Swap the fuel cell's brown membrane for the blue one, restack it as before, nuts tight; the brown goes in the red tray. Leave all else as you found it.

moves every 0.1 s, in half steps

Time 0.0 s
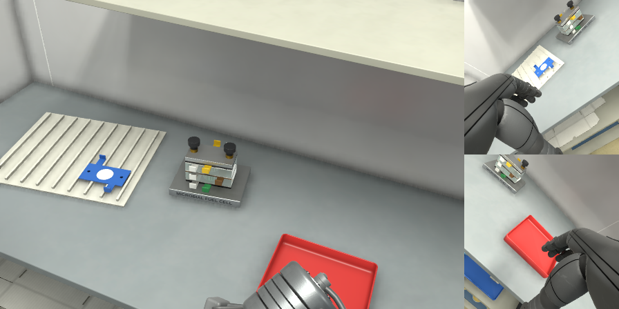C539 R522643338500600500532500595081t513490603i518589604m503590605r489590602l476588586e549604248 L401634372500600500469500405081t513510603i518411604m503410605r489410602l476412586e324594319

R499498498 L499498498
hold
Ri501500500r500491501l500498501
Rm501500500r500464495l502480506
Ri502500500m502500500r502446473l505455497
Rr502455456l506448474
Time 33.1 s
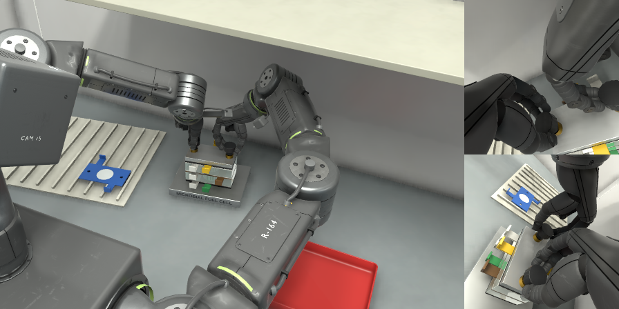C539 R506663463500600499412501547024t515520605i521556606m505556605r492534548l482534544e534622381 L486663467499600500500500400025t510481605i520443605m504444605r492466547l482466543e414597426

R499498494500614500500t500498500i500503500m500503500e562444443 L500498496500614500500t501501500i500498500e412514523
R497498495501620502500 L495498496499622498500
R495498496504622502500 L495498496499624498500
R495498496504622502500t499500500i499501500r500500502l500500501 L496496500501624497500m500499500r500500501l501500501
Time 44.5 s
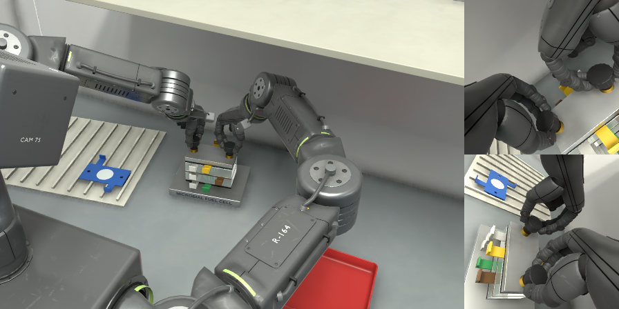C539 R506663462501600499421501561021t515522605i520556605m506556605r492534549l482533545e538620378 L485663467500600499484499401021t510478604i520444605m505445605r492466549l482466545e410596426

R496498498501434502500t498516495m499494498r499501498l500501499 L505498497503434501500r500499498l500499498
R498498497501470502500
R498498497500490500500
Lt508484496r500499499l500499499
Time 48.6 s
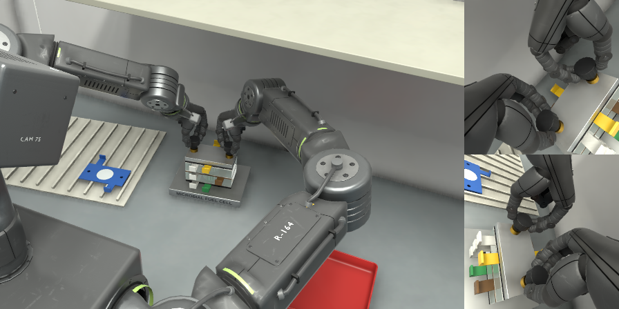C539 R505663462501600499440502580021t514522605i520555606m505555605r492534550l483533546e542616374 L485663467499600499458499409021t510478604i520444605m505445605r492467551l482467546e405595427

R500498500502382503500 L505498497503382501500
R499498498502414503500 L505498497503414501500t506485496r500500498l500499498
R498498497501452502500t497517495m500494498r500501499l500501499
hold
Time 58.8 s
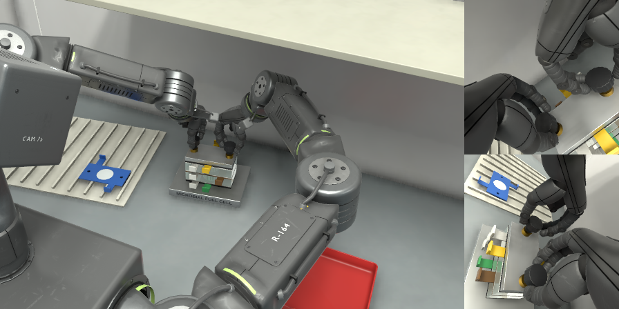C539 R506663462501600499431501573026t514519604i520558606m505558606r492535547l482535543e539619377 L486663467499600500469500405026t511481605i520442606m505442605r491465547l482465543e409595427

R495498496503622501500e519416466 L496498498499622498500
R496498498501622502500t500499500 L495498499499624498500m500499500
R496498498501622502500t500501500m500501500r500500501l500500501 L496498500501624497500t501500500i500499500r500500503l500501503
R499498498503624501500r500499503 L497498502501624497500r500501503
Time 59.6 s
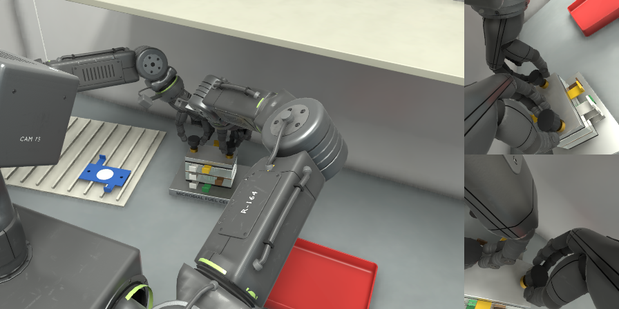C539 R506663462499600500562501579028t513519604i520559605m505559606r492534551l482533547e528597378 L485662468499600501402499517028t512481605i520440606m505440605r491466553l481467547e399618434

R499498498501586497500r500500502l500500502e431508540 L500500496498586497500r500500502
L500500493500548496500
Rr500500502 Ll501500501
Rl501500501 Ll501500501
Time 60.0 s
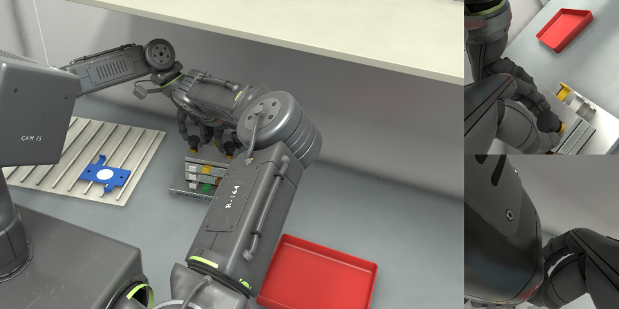C539 R506663462500600500581500558028t512519604i520560605m505559606r492534553l482533549e520597382 L485662467501600500411501545028t512481605i520440606m505440605r491466555l482467548e408622433

Rr500500502 Ll500500501
Ll500500502
Rt500505500i500494500m500494500r500500502l500500501 Lt500494500i500506500m500505500
hold
R500498496501478502500t500505500i500494500m500494500 L499498498501478502500i500506500m500505500
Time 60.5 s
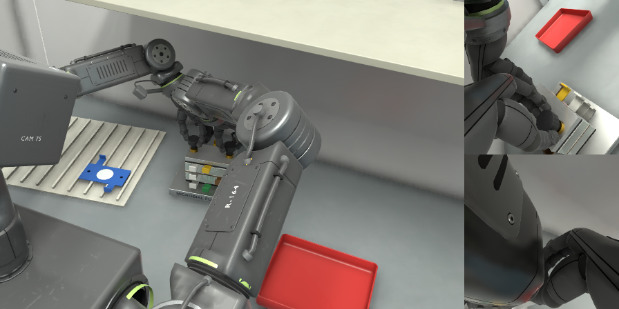C539 R506663462500600500581500559023t512521605i521556606m505556606r492534555l482533550e520597383 L485662467501600500411501545023t512479605i521443606m505444606r491466555l482467550e408622433

R500498496501440502500t500501500i499498500m500498499e553510476 L499498498501440502500t500498499i499503499m500501499e443478510
R500498496500406500500t500506499i499497499m500496498l500500499 L499498498501404502500t501494499i499504499m500503499l501500499
R498498497500386500500t500511497i499495498m500494497r499500498l500500498 L498496497500386500500t501489497i498507498m500504498r500500498l501500498
R498496497500378500500t500514496i499493498m500493497 L500496496501378497500t502486497i498509498m500506498e451422491
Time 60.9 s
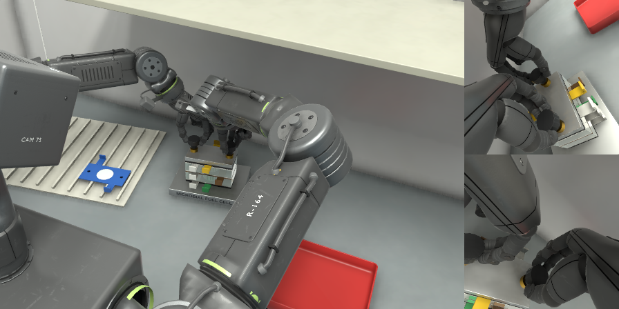C539 R506663462500600499541501591021t513522605i520556606m505556606r492534555l482533549e530599377 L485663467498600501400498493021t512478605i520444606m505444605r491466554l482467549e398617434

R499494498501376502500t500512496r500500497l501500498 L501494495500378496500r500500498l501500498
R499494498501376502500l501501498 L501494495500378496500t502487496r500500498l501500498
R501494497502378503500t500511497i499493498m500492497r500500498 L501494495500378496500r500500498e544412472
R501494497504378502500t501512497r500500498l500500498 L501494495501376497500t504486496r500500498l500500498
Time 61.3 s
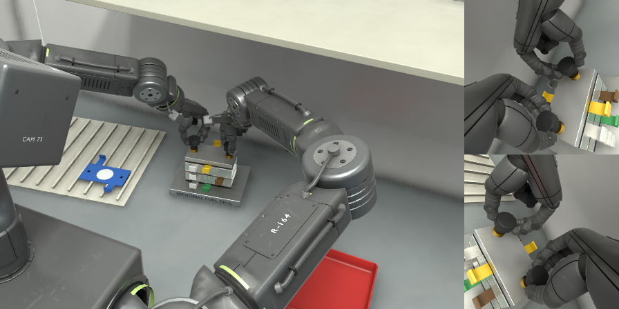C539 R505662462500600498472502596021t512522604i520555605m505556605r492534552l483534547e541608372 L485663467499600500428499430021t510478604i520445606m505445605r492466552l483467547e397601430

R501494497504376502500 L502494496502376499500
R501498497503374501500m500494498r500500498l500500498 L502494496503374501500r500500498l500500498
R499500498501374502500e424552564 L503494498503374501500
R498498497502396503500r500500498l500501498 L502492496503396501500
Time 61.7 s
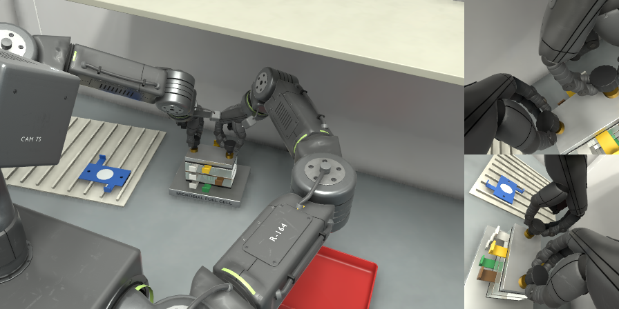C539 R506662462500600498416501554021t512522604i520555605m505556605r492534550l482534545e538620378 L485662467500600500492500400021t510478604i520445606m505445605r492466550l482467545e410595426

R496494498502434503500 L502490496503434501500t506486497r500499498l500499498
Rr500501498 L502488496
R498494497
hold
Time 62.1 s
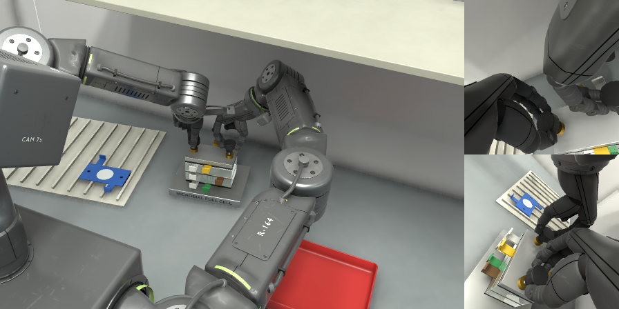C539 R505662462499600499407499536021t513521604i520554605m505555605r492535548l482534544e530621383 L485662467499600501512501401021t510479605i520445606m505445605r492465548l482466543e417595424

Lt507485496r500499499l500499499
Rt500511498i499495499r499501499l500501499
Rt500509498i499496499m501496499
hold
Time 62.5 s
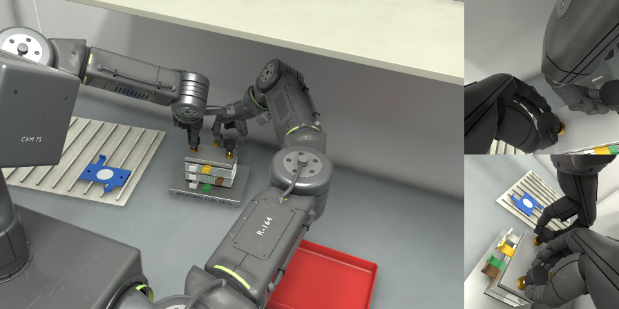C539 R505661462499600499407500536021t512521604i520555605m505556606r491536547l482535543e530621383 L485662467499600501512501401021t511479605i520445606m505445605r492464547l482465543e417595424

hold
Rm500495498
R499500494
hold
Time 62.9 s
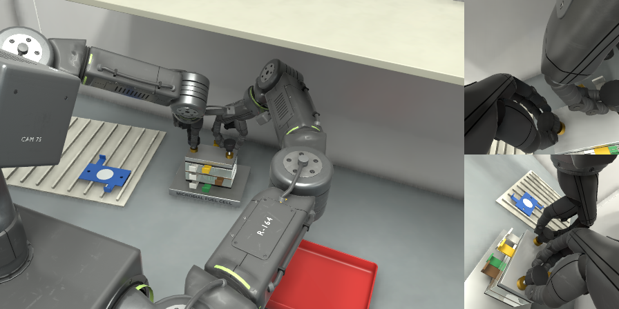C539 R505661462500600499407500536021t512521604i520555605m505556606r491536547l482535543e530621383 L485662467499600501512501401021t511479605i520445606m505445605r492464547l482465543e417595424

hold
hold
R500492496 L503496498t505489498i500506499m500503499
R500486496502506499500 L503500498499508498500t502496500i500502500m500501500
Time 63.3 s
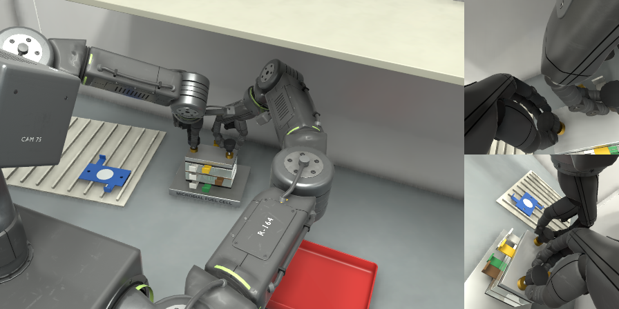C539 R505661462500600499407500536021t512521604i520555605m505556606r491536547l482535543e530621383 L485662467499600501512501401022t511479605i520445606m505445605r492464547l482465543e417595424

R501486497502540499500 L502502496497540499500t500501500i500499500m500499500
R501492497502578499500e564472451 L502502496497578499500t500501500i499498500m500498500e432522530
R502496496500606500500 L502500496498606501500t500501500i500497500m500498500
R499496494501618502500t501511498 L498498497500618500500t500502500i500497500m500498500
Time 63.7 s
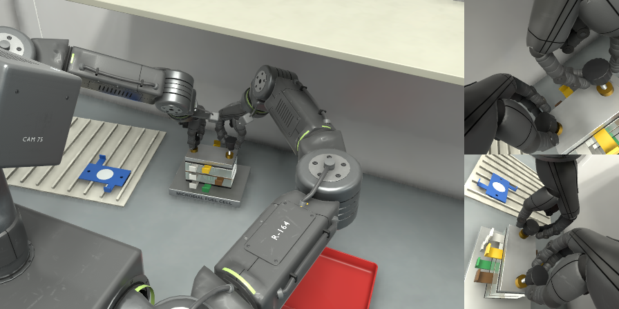C539 R506660462501600499431502572021t512521604i520555605m505556606r491536547l482535543e539617376 L486663467499600500469499405026t511481605i520442606m505443605r492464547l482465542e409597427

R497496495501622502500t501512497i499495499m500494498 L496496498501622497500t500503500i500496500m500497500
R495498496504622502500t501513497e489406481 L495498499501624497500t500503500
R496498498504624502500 L496498500501624497500t500502500
R498498497503624501500i499494498 L497498502501624497500t501499499i500499499r500500501l500501503
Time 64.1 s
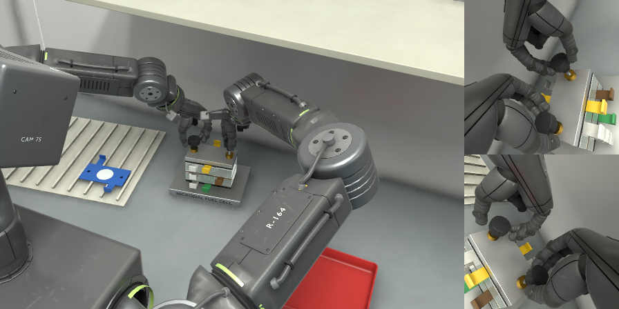C539 R506660462500600499495501600021t512522604i520555606m505556606r491536547l482535543e540602372 L485662467498600500414499449032t511484605i520439606m505440606r492464547l482465543e396605432

R501496497503624501500 L497498502501624497500i500501499r500502505
R500496500502624499500 L498498501498624497500t501498500r500501504l500502505
R503496501502626499500e419496551 L497500499498624497500t501499500l500501502e566562503
R502496499502620499500e414506554 L498500497498618497500r500500502l500500501
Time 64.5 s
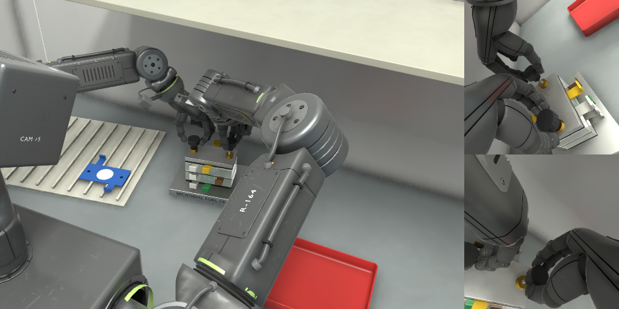C539 R506660462499600500562500579021t512522604i520555605m505556606r491536547l482535543e528595377 L485663467499600500402499517029t512482605i520440605m505440606r492465551l482467547e399619434

R498498497502586499500 L501498495500586496500l501500501
L501496495500548496500r500500502
R497498495499518498500 Lr500500502
Ll500500501
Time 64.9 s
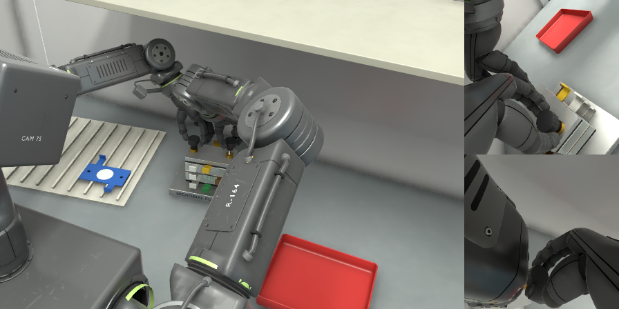C539 R506660462500600501581500558021t512522604i520555605m505556606r491536547l482535543e520595381 L485662467501600500411501545029t513481605i520440605m505440606r492466554l482467548e408621433

Lr500500502l500500501
Ll500500501
Lt500495500i500505500m500506500l500500502
hold
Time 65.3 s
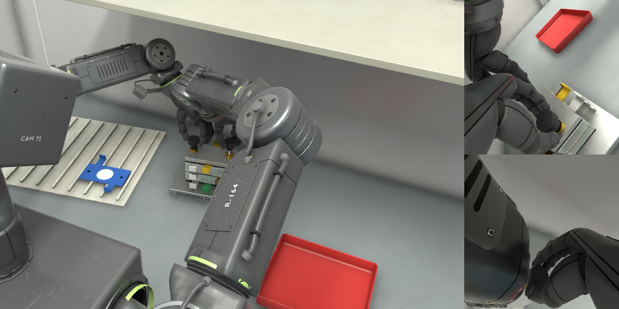C539 R506660462500600500582500558021t512522604i520555605m505556606r491536547l482535543e520595382 L485662467501600500411501545025t513480605i520442605m505442606r492466555l482467549e408621433

R501498497500480500500 L500498496501480502500t500495500i500505500
R499498498500448500500 L500498496501448502500t500499500i500501500m500501500
R499498498501420502500e572516468 L498498497501418502500t501494498i500503499m500503498l500500499e430472506
R501498497501402502500 L500498496500402500500t502489497i499505498m500505497r500500498l500500498
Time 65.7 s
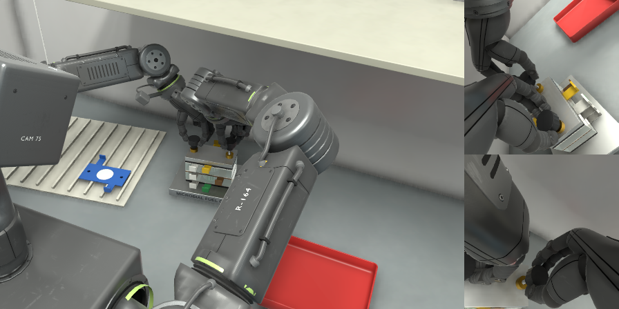C539 R506660462500600500561500580021t512522604i520555605m505556606r491536547l482535543e525596379 L485662467499600501401499516022t512478604i520443605m505444606r492466555l482467550e401619434

R501498497501396502500 L500496496501396497500t502487496i499506498m500507497l501500498
R501498497500394500500 L501494495501396497500t502488497m500506498r500500498l501500498e471426489
R500498496501394502500 L501494495501396497500r500500498l501500498
R501498497501394502500 L501496495501396497500r500500498e523410475
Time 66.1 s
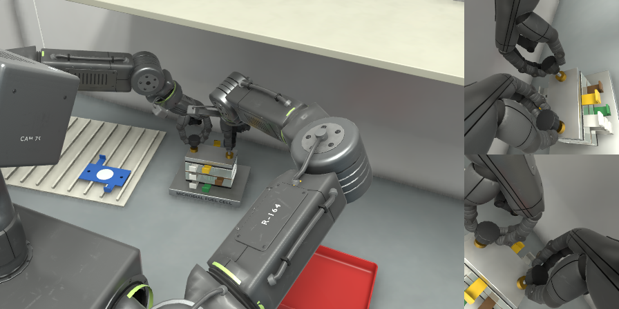C539 R505660462500600499504501600021t512522604i520555605m505556606r491536547l482535543e538601373 L485662467499600501410499457021t513478604i520443605m505445605r492466553l483467547e394608432

R503498498501394502500 L502496496499394498500r500500498l500500498
R502498499503394501500 L502496496499394498500
R502498499502394503500 L503496498502394499500r500500498l500500498
R501498497502394503500 L503496498503392501500
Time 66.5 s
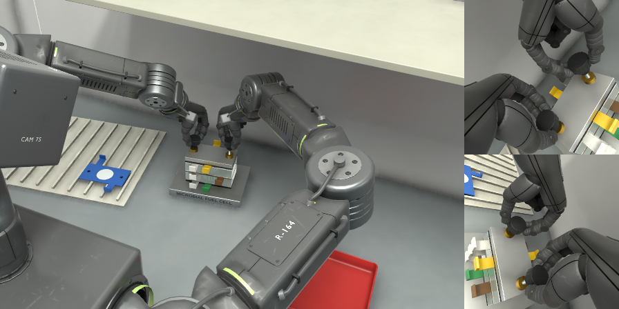C539 R506660462500600499446501584021t512522604i520555605m505556606r491536547l482535543e542613372 L485662467500600499451499413021t512478604i520443605m505445605r492466551l482467545e402596428

R501498497501394502500e455550547 L503496498503392501500
R499500498501392502500 L503496498503392501500t503488497r500500498l500499498
R499498498503410501500 L502496496503412501500
R496500498501444502500t502513497i500495499m499493498 L501494497501444502500
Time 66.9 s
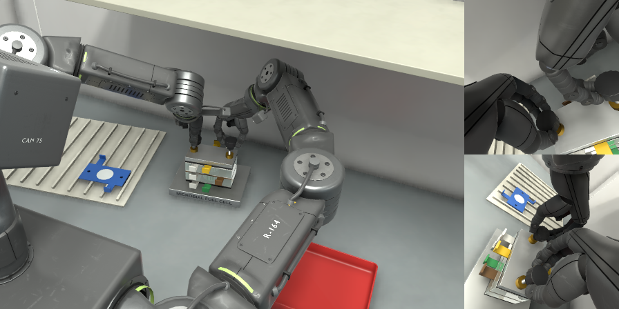C539 R506659462500600499409500542021t512522604i520555605m505556606r491536547l482535543e534620381 L486662467500600500505500400021t512478604i520443605m505445605r492466549l482466543e415594424

L500494496r499499499l500499499
R497498495500492500500
R498498497
Lt502490498m500504499r500499499
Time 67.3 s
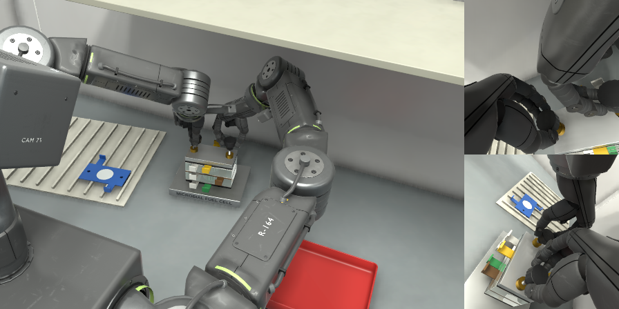C539 R506659462499600499406500535021t513522605i521555606m504556606r491536547l482535543e530621383 L486661467499600500512501401021t513478604i520443605m505445605r491465548l482465543e418595423

Lt501492498i500504499m500503499
hold
R500496496 L499496498
R500484496 L499484498
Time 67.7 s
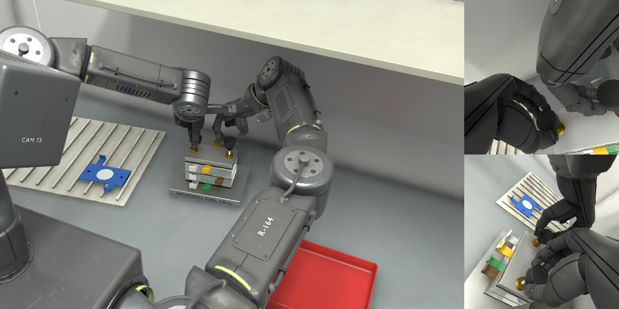C539 R506659462500600499407500535021t513522605i521555606m504556606r491536547l482535543e530621383 L486661467499600500512500401022t513478604i520443605m505445605r492464547l482465543e418595423

R500472496502502499500 L498472497499502498500
R502468487502512499500e522478485 L491468492499510498500
R507474475500524500500 L481474483500522500500
R515488459500542500500 L465486472500540500500e437474506
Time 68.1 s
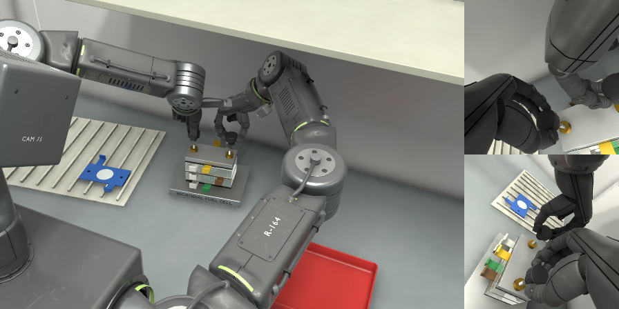C539 R507655460500600499410500543021t513522605i521555606m504556606r491536547l482535543e534617380 L484656465499600500505500400022t513478604i520443605m505445605r492464547l482465543e415592423

R523500443500556500500 L454496460500554500500e413476509
R527506434500566500500 L445504453499564498500e395482510
R526510429501572502500 L441506449499570498500t501490498i499505499m500504499
R525510428501572502500 L441506449499572498500t502489498i499506499
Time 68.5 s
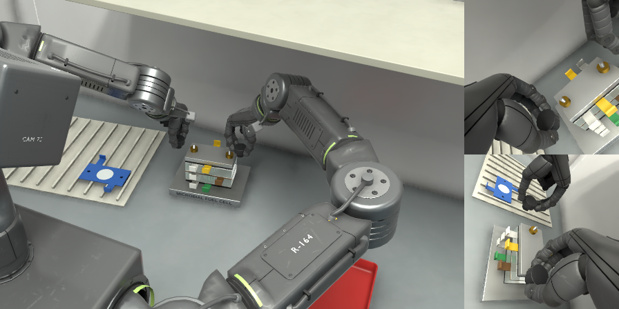C539 R512656450501600500433500574021t513522605i521555606m504556606r491536547l482535543e549613365 L475657458500600500468500405021t513478604i520443605m505445605r492464547l482465543e398588425

R524514429501572502500 L439510450498572501500t502488497m500505499
R526530429498566501500e538468425 L441528449498564501500m500505498
R526550432498558501500 L442550451498554501500i499507498e417532504
R523574440498540501500 L450576457499536498500t501489497e438552513
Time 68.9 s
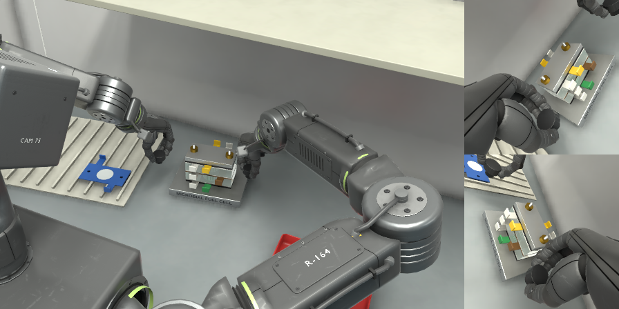C539 R516662438501600500465500594021t513522605i521555606m504556606r491536547l482535543e557608352 L466663450500600500437500423021t514477604i520443605m505445605r492464547l482465543e381591425

R519592450t500512497i498494498 L458592464499520498500t500490497e456570521
R514604457 L466602469t500491498i499506499m500504499
R513606462 L471602473t500492498i499505499m500503499
R509592472t500510497i499495499m501494498 L477588481
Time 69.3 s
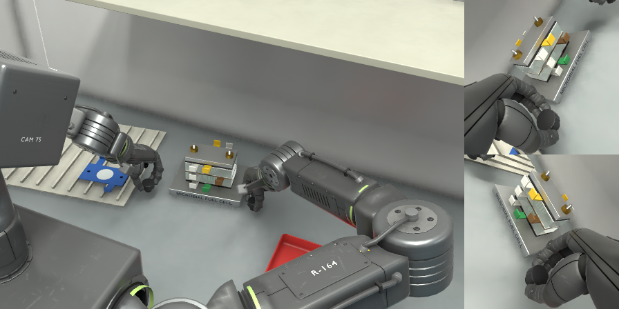C539 R519680432500600499470501595021t513522605i520555605m504556606r491536547l482535543e560613347 L460679445500600500432500426021t513478604i520443605m505445605r492464547l482465543e375603429

R505572481500500500500t500508498m501495498 L485570486
R501552490 L492550493
R500538496i500496499 L495536496
R501522497t500509498 L499522498
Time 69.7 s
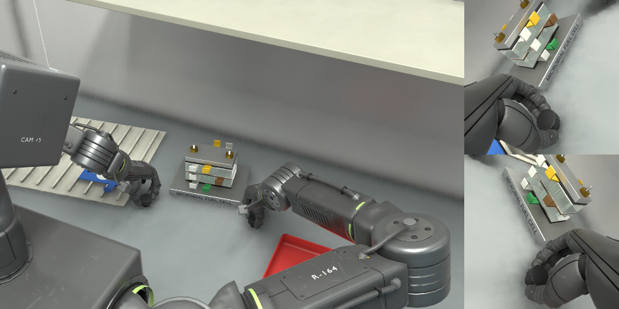C539 R520689430500600500470500595021t512521604i520555605m505556606r491536547l482535543e561618346 L459688444500600500432500426022t513478604i520443605m505445605r492464547l482465543e375610431

hold
L499502498
hold
hold
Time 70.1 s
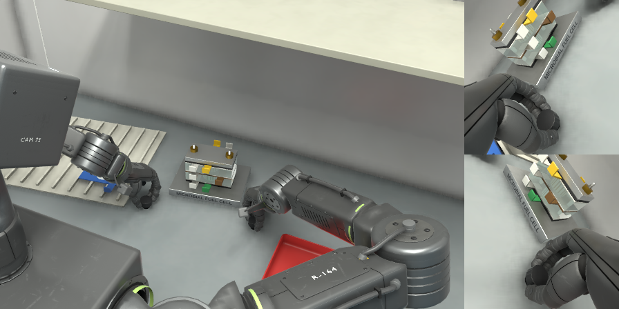C539 R520689430500600500470500595021t512521604i521555605m505556606r491536547l482535543e561619347 L459689444500600500432500426022t513478604i520443605m505445605r492464547l482465543e375611431

hold
R497498499
R497498502
hold
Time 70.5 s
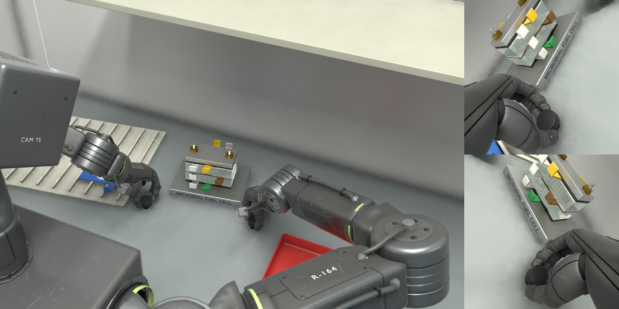C539 R520689430500600500470500595021t512521604i521555605m505556606r491536547l482535543e561619347 L459689444500600500432500426021t513478604i520443605m505445605r492464547l482465543e375611431

hold
hold
Rt502509498
hold
hold
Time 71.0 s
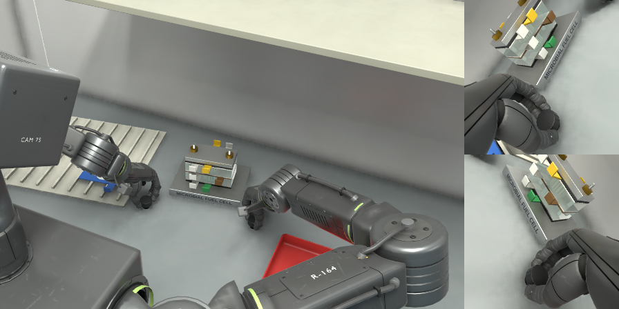C539 R520689430500600500470500595021t513521604i521555605m505556606r491536547l482535543e561619347 L459689444500600500432500426022t513478604i520443605m505445605r492464547l482465543e375611431

Rt500505499i499498499m500498499 Lt500496499i500502499m500501499
Rt499500500i500499500m500500501 Lt500499500i500501500m500501500
Rt499499500i500501500m500501500 Lt500501500i500499500m500499500
R499496498t499498500i500502500m500502500 L499496498t500502500i500498500m500498500
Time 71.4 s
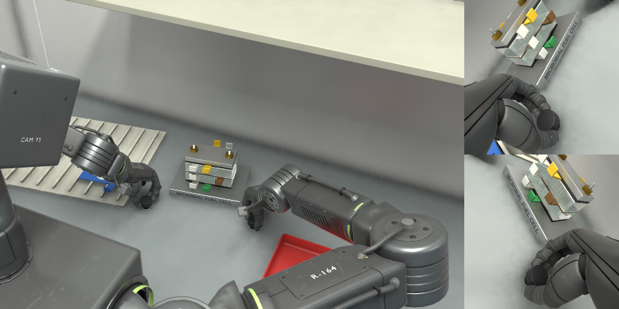C539 R520689430500600500470500595023t512520605i521555606m505557606r491536547l482535543e561619347 L459689444500600500432500426023t513479604i520442605m505444605r492464547l482465543e375611431

R499480498t500498500i500503500m500502499 L499482498t500502500i500497500m500497500
R499460498t500497500i500503500m500503500 L499460498t500503500i500497500m500497500e498470492
R499432498t500496500i500506500m500505500r500500501l500498502e499466491 L499432498t500504500i500496500m500495500r500500502l500500502e495452487
R497412499t500497500r500498505l500499502e498458489 L502412499t500503500r500501503l500501503e492442482
